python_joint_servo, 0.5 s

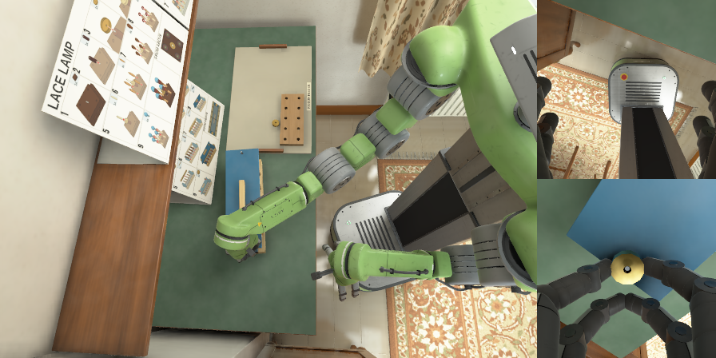R joints -19 25 50 33 128 136 -60, 620 -23 155, 1 0 -100, -89 -46 0, 20, tips 18 -17 146, 18 19 146, -18 3 145, -18 -6 146. L joints -16 -56 95 80 104 165 -150, 374 120 178, 1 0 -100, 0 -100 0, 126, tips 18 74 147, 18 -74 147, -18 -74 147, -18 74 147. Torso joints 749. Base. Camera 514 168 1213, -2 -34 -94, -96 27 -8
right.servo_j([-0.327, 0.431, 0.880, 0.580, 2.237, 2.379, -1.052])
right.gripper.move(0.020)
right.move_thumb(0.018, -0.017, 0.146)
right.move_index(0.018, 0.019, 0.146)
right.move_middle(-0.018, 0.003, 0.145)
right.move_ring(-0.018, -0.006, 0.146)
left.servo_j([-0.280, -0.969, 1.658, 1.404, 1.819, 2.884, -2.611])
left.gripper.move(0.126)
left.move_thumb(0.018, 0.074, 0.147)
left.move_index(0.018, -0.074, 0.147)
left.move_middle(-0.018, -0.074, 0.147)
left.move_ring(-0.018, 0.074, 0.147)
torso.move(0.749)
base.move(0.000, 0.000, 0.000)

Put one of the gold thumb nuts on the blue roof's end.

right.servo_j([-0.315, 0.573, 0.610, 0.735, 2.192, 2.439, -0.001])
right.gripper.move(0.006)
right.move_thumb(0.018, 0.008, 0.134)
right.move_index(0.018, -0.014, 0.129)
right.move_middle(-0.018, -0.029, 0.123)
right.move_ring(-0.018, 0.027, 0.124)
left.servo_j([-0.280, -0.972, 1.659, 1.405, 1.819, 2.885, -2.611])
